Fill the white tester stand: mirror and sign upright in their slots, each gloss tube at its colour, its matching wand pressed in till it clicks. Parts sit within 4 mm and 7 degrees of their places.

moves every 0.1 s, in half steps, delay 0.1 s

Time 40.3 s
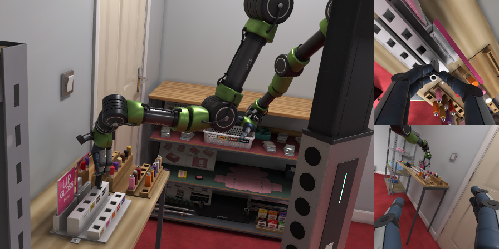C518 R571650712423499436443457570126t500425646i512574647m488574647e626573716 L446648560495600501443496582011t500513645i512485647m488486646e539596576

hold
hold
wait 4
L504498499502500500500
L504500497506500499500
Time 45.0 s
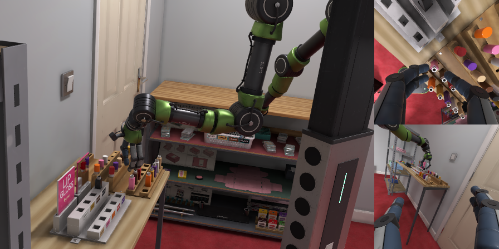C518 R571650712423498436443457570126t500425646i512574647m488574647e626573716 L469653584499600500443500582029t500523645i512477647m488477647e563601587

L507524503
L502510500
hold
hold
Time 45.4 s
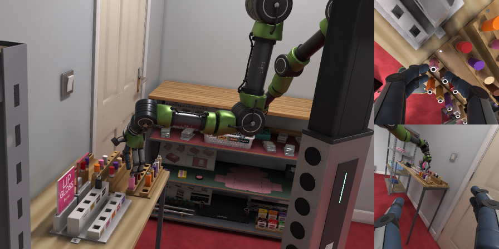C518 R571650712423499436443457570126t500425646i512574647m488574647e626573716 L470657585500600500443500582029t500523645i512477647m488477647e565601587

hold
L502512500
L500528498i500502500m500501500
L500536498t500496499i500504499m500503499
L500534498t500498500i500502500m500502500
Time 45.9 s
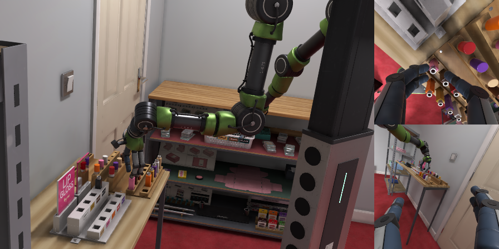C518 R571650712423499436443457570126t500425646i512574647m488574647e626573716 L470660585500600500443500582028t500523645i512478647m488478647e565601587

L502522500t500497499i500503499m500503499
Lt500500501i500499500m500501500
Li500499500
Lt500497500i500504500m500503500
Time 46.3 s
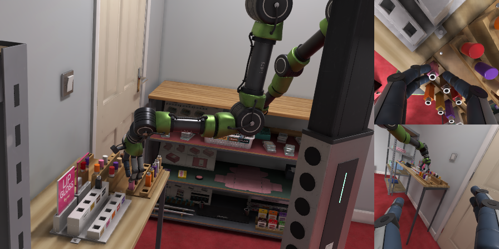C518 R571650712423499436443457570126t500425646i512574647m488574647e626573716 L470664585500600500443500582024t500521645i512480646m488480646e565601587

Lt500495500m500504500
Lt500494500i500505500
L502500498t500495500i500505500m500504500
Lt500495500i500505500m500504500
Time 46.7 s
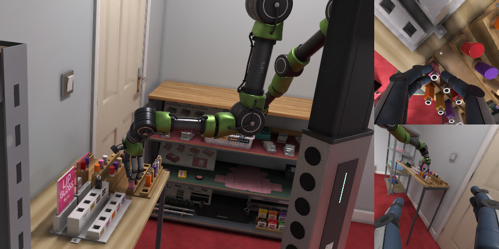C518 R571650712423499436443457570126t500425646i512574647m488574647e626573716 L470664585500600500443500582016t500516646i512484647m488483646e565601587

Lt500499500i500501500m500500501
Lt500494497i500505498m500503499
Lt500488494i500509496m500508496
L502496500t500484492i500513494m500512494
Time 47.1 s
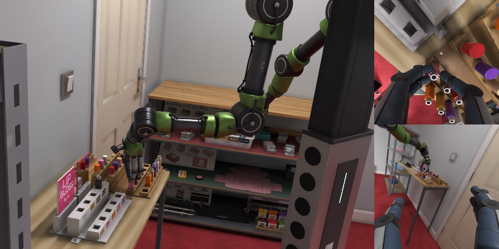C518 R571650712423499436443457570126t500425646i512574647m488574647e626573716 L470664585500600500443500582013t500515645i512485647m488484647e565601587

L502478500
L501458494t500486494m500512496
L496448472
L490452447
